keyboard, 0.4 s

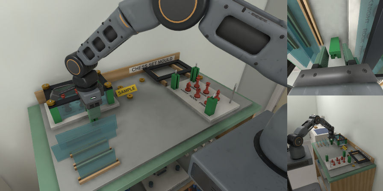R -187 422 497, -1 100 0, -54 0 84, 42. Base. Camera 495, -1 58 81, 100 1 0

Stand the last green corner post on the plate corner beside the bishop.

> x42
